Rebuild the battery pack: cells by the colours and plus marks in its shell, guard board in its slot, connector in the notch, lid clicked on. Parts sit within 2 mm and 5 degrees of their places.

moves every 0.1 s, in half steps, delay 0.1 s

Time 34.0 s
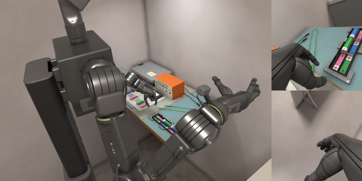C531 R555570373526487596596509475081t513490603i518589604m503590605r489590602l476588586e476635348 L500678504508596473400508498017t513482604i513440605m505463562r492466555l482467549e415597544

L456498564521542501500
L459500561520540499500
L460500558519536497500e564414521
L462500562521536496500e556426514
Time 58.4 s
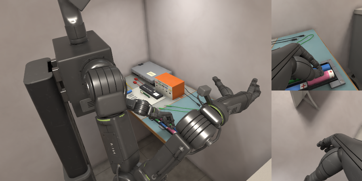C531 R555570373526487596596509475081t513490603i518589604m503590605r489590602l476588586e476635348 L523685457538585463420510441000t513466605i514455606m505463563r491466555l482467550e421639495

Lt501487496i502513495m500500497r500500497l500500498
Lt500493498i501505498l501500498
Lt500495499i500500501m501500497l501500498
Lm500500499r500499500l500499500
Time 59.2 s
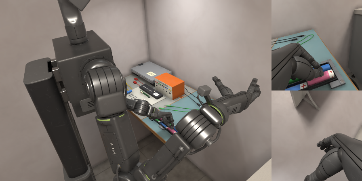C531 R555570373526487596596509475081t513490603i518589604m503590605r489590602l476588586e476635348 L523685457538585463420510441000t512466605i515458605m505463559r492466552l482467547e421639495

Li500499500m500500502
Lt501495498i500502499
hold
L496504502t501496499i500501500
L497514504500502500500i500499500
L497522504t501494498i501502499
L497526504t501493498i501504499m500500499r500500499l500500499
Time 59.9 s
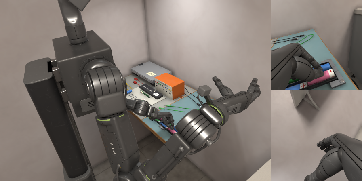C531 R555570373526487596596509475081t513490603i518589604m503590605r489590602l476588586e476635348 L523685458538585463420510441000t512467605i515457605m505463561r492466554l482466549e421639495

L496522502t500496499i500501500m500500498
L496520502t500489497i501506497
L498518501t500488497i501508497m500500498r500500499l501500499e504500500
Lm501500498r500500498l501500498
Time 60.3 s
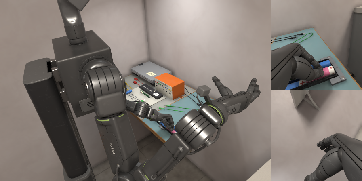C531 R555570372526487596596509475081t513490603i518589604m503590605r489590602l476588586e476635348 L522688458538584462419511442000t513466605i515457606m505463559r492466553l482466548e421639494

hold
hold
L496494511t499489496i499510496m500500499
L490478521501498502500
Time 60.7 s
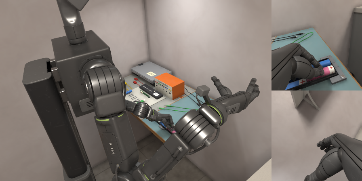C531 R555570373526487596596509475081t513490603i518589604m503590605r489590602l476588586e476635348 L522688458538584462419511442000t514465605i516456606m506463557r492466551l482466546e421639495

L480464539498490501500t499495498i499505498m500500501r500500501l500500501
L469458554497480499500t500507500i499492500m500500504r500500502l500500502
L459462565496468500500t501515500i499483501m500500505r500501503l500500503
L455468570496460500500t501515500i499485500e445492497
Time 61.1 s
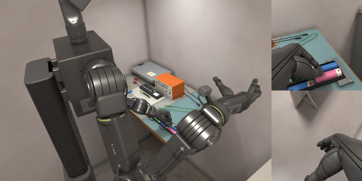C531 R556570373526487596596509475081t513490603i518589604m503590605r489590602l476588586e476635348 L520684463539584464422510438000t512466605i514456605m506463559r492466552l482467547e417637498

L454476573496454500500r500500502e445492489
L456482573495452498500l500500501e449492483
L455488574496452497500r500500501e452492480
L455492574496452497500r500500501
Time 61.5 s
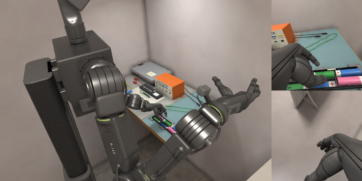C531 R555570373526487596596509475081t513490603i518589604m503590605r489590602l476588586e476634348 L514680474546584470436508423015t513480605i513441606m506463562r492466554l482467549e408636497

L453494575496454497500l500501501
L455496574496454497500
L455496574496452497500
L455498574496452497500e471496474
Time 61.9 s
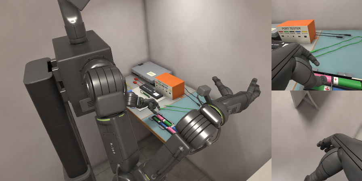C531 R555570373526487596596509475081t513490603i518589604m503590605r489590602l476588586e476634348 L506678488555582483462506408016t513481605i513441605m506463562r492466555l482467550e400635494

L455500574496452496500e477496476
L455502574497452495500e480498479
L455504574497452495500e486500476
L456506573498452496500e490500476
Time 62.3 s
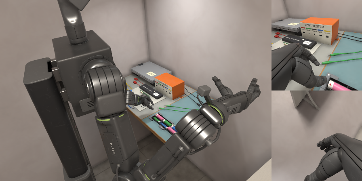C531 R555570373526487596596509475081t513490603i518589604m503590605r489590602l476588586e476634348 L499678501559581496489504401016t513481605i513441605m506463562r492466555l482468550e396634490

L457508575498452496500e495502476
L457508575498452496500e500502478
L456510573499452494500
L456512573500452496500
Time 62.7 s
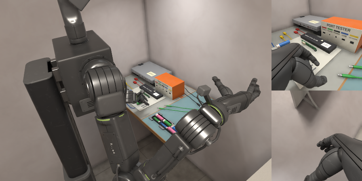C531 R555570373526487596596509475081t513490603i518589604m503590605r489590602l476588586e476634348 L492679514560579512516502401016t513481605i513441605m506463562r492466555l482468550e394634486

L458518573500454496500e514512466
L459522570500454496500e521512470
L466526557500460496500
L474528542500468496500
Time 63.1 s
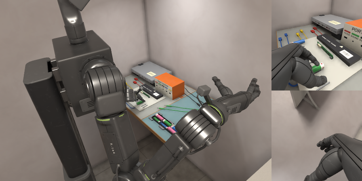C531 R555570373526487596596509475081t513490603i518589604m503590605r489590602l476588586e476635348 L485681527557577527542501409016t513481605i513441605m506463562r492466555l482468550e396635482

L485520523499480498500
hold
hold
hold
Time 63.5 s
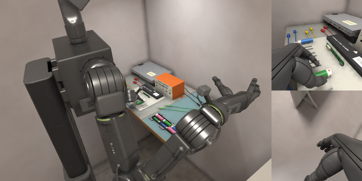C531 R555570373526487596596509475081t513490603i518589604m503590605r489590602l476588586e476634348 L481685533554577535555500416016t513481605i513441605m506463562r492466555l482468550e399636479

L498510501
L499520503
L499526503
L501524502
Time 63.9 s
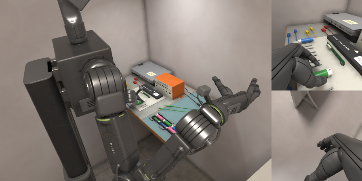C531 R555570373526487596596509475081t513490603i518589604m503590605r489590602l476588586e476634348 L481686533554577535555500416016t513481605i513441605m506463562r492466555l482468550e400637479

L500520500
L498514501t500496500i500503500
L498510501t500494500i500505500
L498506501t500494500i500505500
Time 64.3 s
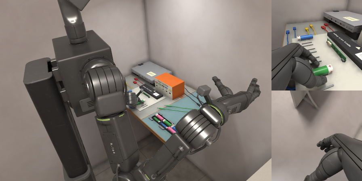C531 R555570373526487596596509475081t513490603i518589604m503590605r489590602l476588586e476634348 L481690533554577535555500416015t513480605i513441605m506463562r492466555l482468550e401637479

Lt500495500i500506500
Lt499495500i500506500
Lt500498499i500502499
Lt500494498i501506498r500500499l500500499
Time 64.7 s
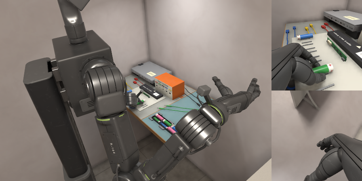C531 R555570373526487596596509475081t513490603i518589604m503590605r489590602l476588586e476634348 L481691533554577535555500416007t513475605i513446606m506463562r492466555l482468550e401637479

Lt501489496i502510496m500500497r500500498l501500498
Lt501487496i502512496r500500497
Ll501499498
Lm500500497r500500498l501500498
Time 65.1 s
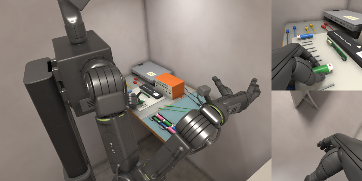C531 R555570373526487596596509475081t513490603i518589604m503590605r489590602l476588586e476634348 L481691533554577535555500416006t513473604i513447605m506463560r492466553l482467549e401637479

L499494498r500500498l500500498
L499484498m500500497r500500498l500500498
L502470495
L504458489m500500498r500500498l500500498
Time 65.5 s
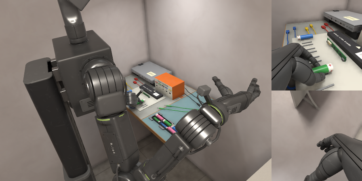C531 R555570373526487596596509475081t513490603i518589604m503590605r489590602l476588586e476634348 L482690533554577535555500416006t513473604i513447605m506463556r492467551l482467546e401637479

L507454483503504501500e488498499
L510454475503514501500m500500498r500499498l500499498
L514460470502526504500
L516464465503538505500
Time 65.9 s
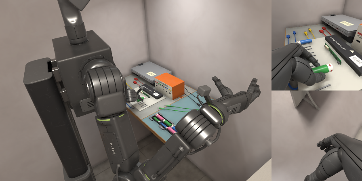C531 R555570373526487596596509475081t513490603i518589604m503590605r489590602l476588586e476635348 L483682529555577533551501414006t513473604i513447605m506463554r492466549l482466544e399637479

L519470462504546507500m500499499r499499499l500499499
L520474459505548506500
L521480458505548506500e470480542
L520484456507548505500
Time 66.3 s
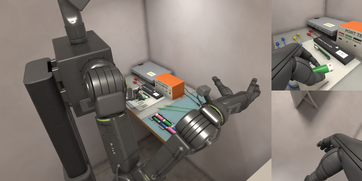C531 R555570373526487596596509475081t513490603i518589604m503590605r489590602l476588586e476635348 L486677523558579521528505404006t513473604i513447605m506462553r491465547l482465543e394634482

L521488453507550505500r500499499
L521490453507550505500
L524492454506548504500
L524494454506548504500e493484548
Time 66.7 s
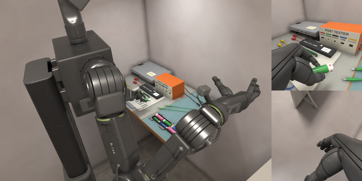C531 R555570373526487596596509475081t513490603i518589604m503590605r489590602l476588586e476634348 L490675514559580507500509400006t513473604i513447605m506462553r491464547l482465543e390631489

L523496453508548503500e497484551
L523498453508550503500
L524502454509550500500
L524504454509550500500
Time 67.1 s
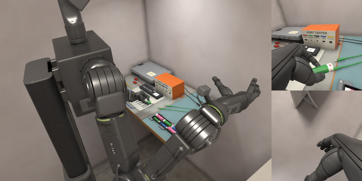C531 R555570373526487596596509475081t513490603i518589604m503590605r489590602l476588586e476635348 L495675506558581495472514405006t513473604i513447605m506462553r491464547l482465543e389629497

L522508455509550500500
L523510453508550498500
L522512455508548498500
L522516455508548498500
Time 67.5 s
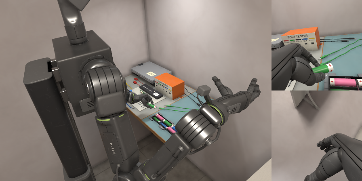C531 R555570373526487596596509475081t513490603i518589604m503590605r489590602l476588586e476635348 L499676497555582483446519418006t513473604i513447605m506462553r491464547l482465543e391627504

L521518458508550498500e531490545
L522524460507550496500e536492545
L519530466507546496500
L515538472505538497500
